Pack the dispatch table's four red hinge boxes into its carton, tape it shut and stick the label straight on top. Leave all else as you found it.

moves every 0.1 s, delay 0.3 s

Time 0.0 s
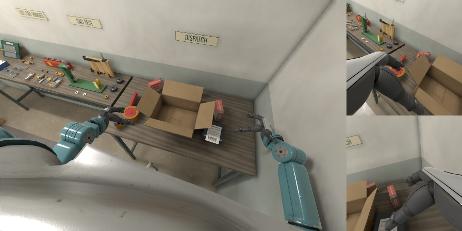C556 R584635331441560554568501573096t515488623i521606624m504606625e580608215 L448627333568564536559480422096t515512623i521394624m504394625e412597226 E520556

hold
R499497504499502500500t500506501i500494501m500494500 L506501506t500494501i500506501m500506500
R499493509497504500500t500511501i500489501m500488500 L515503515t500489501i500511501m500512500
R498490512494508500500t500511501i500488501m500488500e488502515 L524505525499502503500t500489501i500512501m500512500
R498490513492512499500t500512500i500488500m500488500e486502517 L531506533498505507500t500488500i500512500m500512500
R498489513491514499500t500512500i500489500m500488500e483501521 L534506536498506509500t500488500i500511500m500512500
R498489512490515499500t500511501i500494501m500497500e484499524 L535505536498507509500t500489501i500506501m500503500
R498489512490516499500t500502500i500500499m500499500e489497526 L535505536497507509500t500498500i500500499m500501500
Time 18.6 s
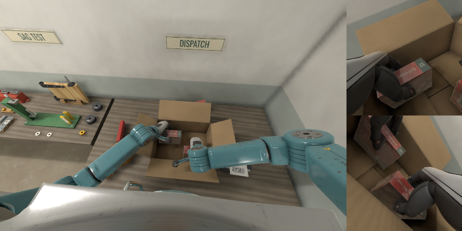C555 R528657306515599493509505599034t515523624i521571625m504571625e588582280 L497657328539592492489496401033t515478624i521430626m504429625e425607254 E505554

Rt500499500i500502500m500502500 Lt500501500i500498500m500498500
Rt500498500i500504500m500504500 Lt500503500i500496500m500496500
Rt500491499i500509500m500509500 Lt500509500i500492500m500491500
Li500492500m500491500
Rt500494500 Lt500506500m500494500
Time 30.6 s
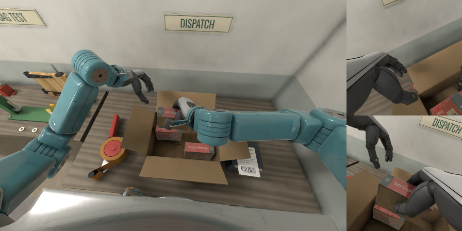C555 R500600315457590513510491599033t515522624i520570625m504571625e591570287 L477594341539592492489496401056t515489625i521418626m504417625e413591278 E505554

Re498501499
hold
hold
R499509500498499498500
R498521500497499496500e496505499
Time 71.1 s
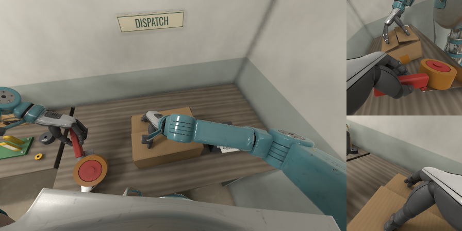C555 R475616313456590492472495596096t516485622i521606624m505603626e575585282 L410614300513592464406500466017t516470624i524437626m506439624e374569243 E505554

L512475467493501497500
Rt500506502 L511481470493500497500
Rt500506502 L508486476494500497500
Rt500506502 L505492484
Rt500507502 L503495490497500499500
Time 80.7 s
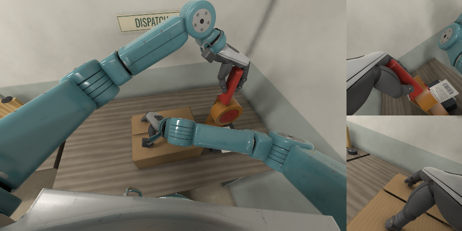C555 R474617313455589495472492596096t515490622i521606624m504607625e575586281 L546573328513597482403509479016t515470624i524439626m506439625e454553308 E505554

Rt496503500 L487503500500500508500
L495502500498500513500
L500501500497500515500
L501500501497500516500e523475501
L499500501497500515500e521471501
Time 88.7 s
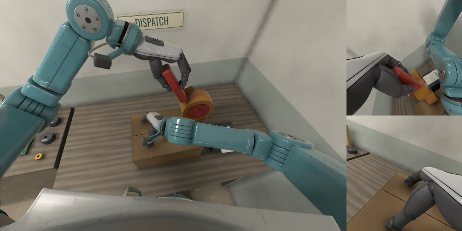C555 R475618313456590493472493596096t516491622i521606624m504606625e575586281 L503562319528596492405526480016t515470624i523439626m506438626e413565299 E505554

R506493486507485501500t502510499i500488500m500487500 L487506498500500500500
R507498485506483501500t501506499i500489500m500487500e522490501 L488506499499500500500
R507498485506483501500t500507500i500489500m500488501e521488502 L489505499499500500500
R507498485506483502500t500509500i500488500m500488500e520488501 L491505499
R508499485506483502500t500510500i500489500m500488500 L494505499500500501500
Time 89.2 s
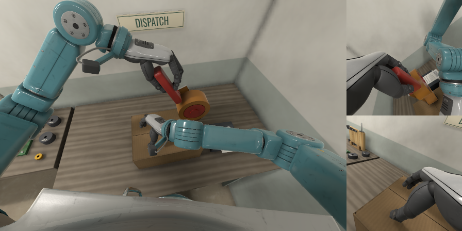C555 R476613306456590493456486589068t515508625i521590625m504593625e580584282 L498563319532595493407530480017t515470624i523439626m506437626e408567296 E505554

R508499485505483501500t500502500i500498500m500498500 L496505499
R508499485505483501500t501514498i500491499m500495499 L495505499
R507499485506483501500t500501500i500497500m500496500 L485506498499501499500
R507498484506483501500t500504499i500495499m500497499 L473508496500500497500
R506498485505484501500t501512497i500491498m500493499 L465509495500500496500
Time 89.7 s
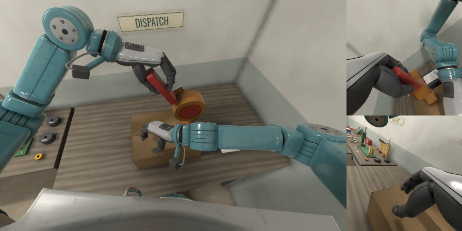C555 R480612298457590490434476571044t515518624i521576626m504578625e590578282 L494563318535594494408533480017t515470624i523439626m506438626e404569292 E505554

R506499486505485501500t500498500i500501500m500499500 L464510494500500495500
R505500490504488500500 L464509494500501496500
R503500493502492500500 L464508493500501498500
R502500497 L464508493500500499500
L464508493500500499500e481499468
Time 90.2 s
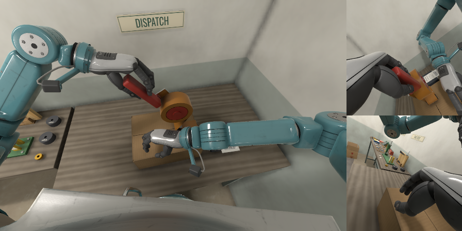C555 R484612289459590487416468543029t516526623i521569625m504572625e597568285 L479566315545589495412543481017t515470624i523439626m506437626e392572279 E505554

R500500500 L464508493500500498500t502474490m499515493e484499469
R500500500500500500500 L464508493500501498500
L464506493500501499500
L464506492500500500500
L463506492499500500500
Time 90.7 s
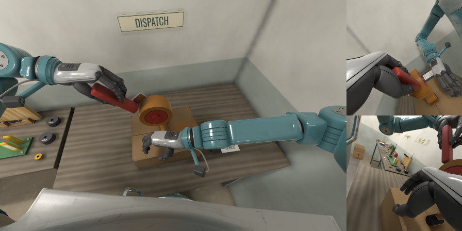C555 R485611288459590486414467538038t515520624i521573625m504573625e597565286 L460568312552586497416550482017t515470624i523439626m506438626e380572260 E505554

L463506493499500500500
L464505494
L465505493499501501500
L469505494499501500500
L476505495500500500500
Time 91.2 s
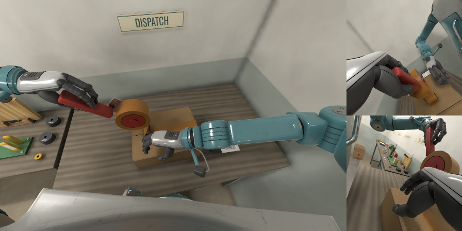C555 R485611288459590486414467538038t515520624i521573625m504573625e597565286 L441570307556583498418555482017t515470624i523439626m506438626e377573246 E505554

L488500498501500496500
L500496501501500491500
L506494502502500489500
L504493501502500489500
L490494498502500493500e503504496
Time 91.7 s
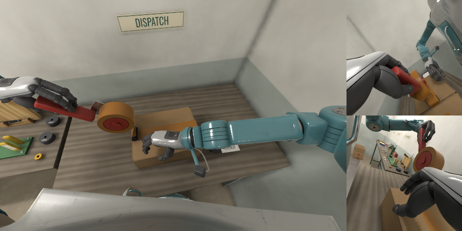C555 R485611288459590486414467538038t515520624i521573625m504573625e597565286 L429570305562578499423561484016t515470624i523439626m506438625e378576241 E505554

L476496495501500497500t502474491m500513494e498497494
L479501495e498498495
L490507498500500499500e501503497
R500500500 L501509501500500496500e506508498
L507510501501500493500e509512498
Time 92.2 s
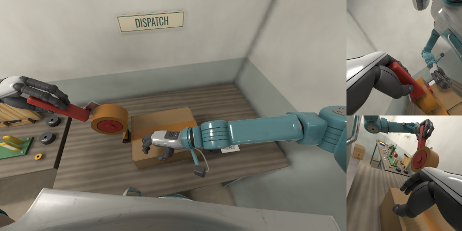C555 R485611288459590486414467538038t515520624i521573625m504573625e597565286 L425568304571570501431570485016t515470624i523440626m506439626e381580240 E505554

L507507501502500490500
L505504501503500487500
L505501501503500486500
L505501501503500487500t503471490i498516494m499511495
Lt504468489i498513495m499508496
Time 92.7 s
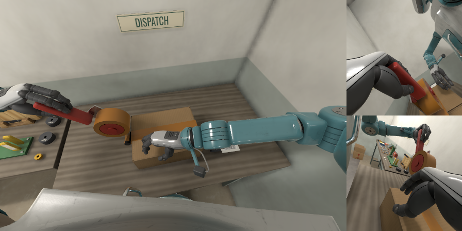C555 R485611288459590486414467538038t515520624i521573625m504573625e597565286 L426572304578563502438577486017t515471625i523440625m507439626e383584238 E505554

L503499500
L503499500
hold
R502500500501500501500 L501500500501501494500
R511499500503502504500 L493506497502500490500
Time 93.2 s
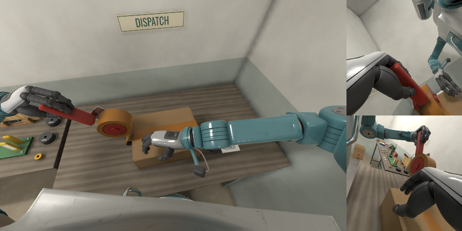C555 R485611288459590486414467538038t515520624i521573625m504573625e597565286 L428573305584555504446583488019t514478626i523444624m506444624e388589238 E505554

R522498501506506507500 L484513495503500485500t504464488m499505497
R531497501509508510500 L481518494504500483500
R536497501510509511500 L482521495504501483500
R538497502511510512500 L487522496503501485500
R537497502511510512500 L492521498502501488500
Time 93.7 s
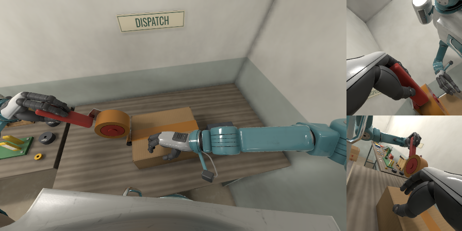C555 R491610289452588494419458540038t515520624i521573625m504573625e604569280 L423576303589546505455589490019t515478626i523444624m506444624e390591238 E505554

R535498501511510511500 L498513499
R533499501510509510500 Lm500504498
R531500500509509509500 L506497500501500497500e501501499
R529502499508510508500 L510492501500500500500
R529504498508511506500 L514489502500500502500
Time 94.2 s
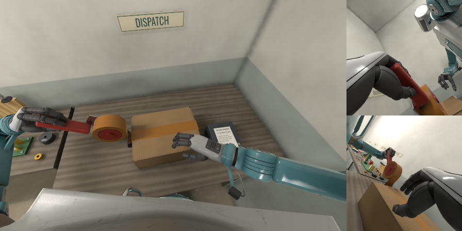C555 R509608290436575520437435543038t515520624i521573625m504573625e621577248 L417585302594534506466594492019t515478626i523444624m505444624e394594239 E505554

R531507497508513505500 L516487503499501504500
R534510495507515505500 L518486504499501506500
R535513493507517504500 L520485504499500506500
R535515492506518502500 L521485503499500507500
R535517492506519501500 L520487503499500506500
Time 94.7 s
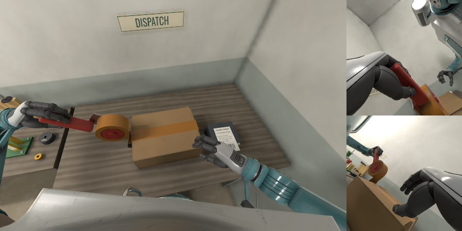C555 R526609290434562544454422542038t515520624i521573625m504573625e620583216 L422581303589545505455589490019t515477625i523444624m506443624e392592237 E505554

R534517492506519501500 L517490504499500505500
R534517492505519501500 L506489501498500506500
R533517492505519501500 L493486498498501508500
R532521496505518502500 L483484493497501509500t503465487i499512495
R529525502505517501500 L479485488496500509500
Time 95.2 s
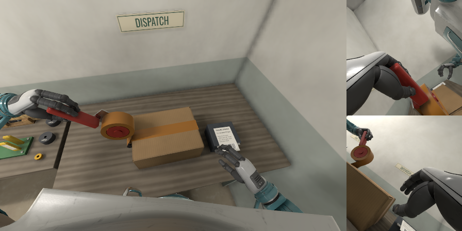C555 R545617287451553569471415545038t515520624i521573625m504573625e605584187 L430576305579561503439579487018t515477625i523443624m506443624e388589238 E505554

R522523507504513501500 L485494483492500508500
R513518508502508501500 L493503479488500508500t505467488i497511496e490486483
R507511506 L499509478486500509500e492488482
L501510478486500510500t507466488e495490485
L500510481486500510500e495490489
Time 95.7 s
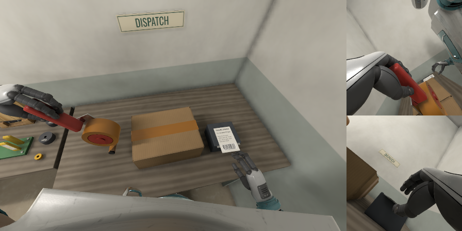C555 R560627287471546584485411544038t515520624i521573625m504573625e587589178 L422571300568574497427566481018t512474625i525443624m506440625e380580236 E505554

L499508483485500510500e494489492
L498506482485500509500
L498505480486500509500t507466487i498513494m500508496
L498507478486500510500
L499509478486500509500
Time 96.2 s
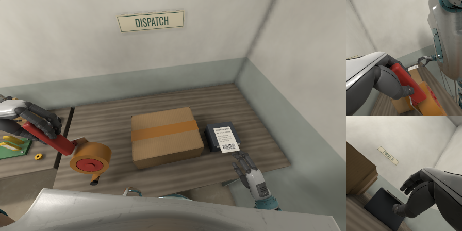C555 R562630289473545585487411544038t515520624i521573625m504573625e585591180 L421577287551582474416541465017t513473625i524442625m506440625e377574229 E505554

L499513483490500506500
L499517488
L499512494
L500504498
hold
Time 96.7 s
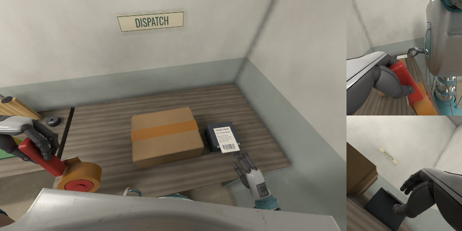C555 R562630289473546585487411544038t515520624i521573625m504573625e585591180 L420583276539581457411520458017t514472625i525441625m506439625e376571223 E505554

hold
L500499500499500500500
hold
R500501503t500503500i500496500m500496500 L500499498t507472490i496514495m499508497
R499501510t500504500 L502499492500501500500t507475492i496512496m499507498
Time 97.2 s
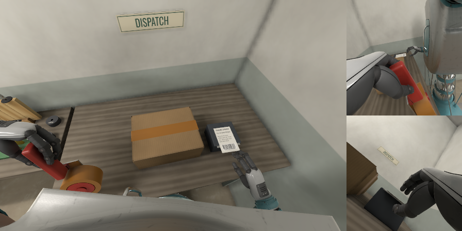C555 R562630289473546585487411544038t515520624i521573625m504573625e585591180 L420586275539581456411520458017t514472625i525440625m506439625e377573221 E505554

R497501516i500496500m500496500 L505500487500502499500t507477492i497512496m500506498e503501489
R497501518t500503500i500496500m500496500 L507501483500502499500t505478493m500504499e502496484
R497501517t500503500i500496500m500496500 L506502484500502499500t503479493e501494484
R498501514i500496500m500496500 L503506490t502480494i497513495m500503499e502497489
R499501510t500503500i500496500m500496500 L499508502500500499500t502481494i497512496e500500498
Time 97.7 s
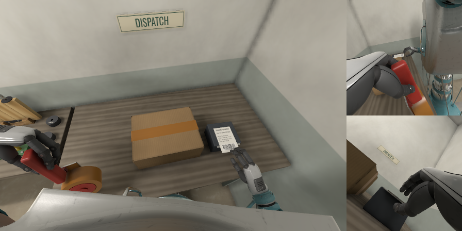C555 R561630294473545585487411543030t515524624i521569625m504569625e585593183 L421586271538581456411520460017t517472625i524439626m506440625e378573218 E505554

R500501505t500503500i500496500m500496500 L493509519502498501500e495498511
R500500502t500503500i500496500m500496500 L488511532504496503500t502482495
Rt500503500i500495500m500496500 L486515538504494503500
Rt500504500i500495500m500496500 L486519539505494504500t498482495
Ri500495500m500496500 L487522538506494505500i499512496m500501500
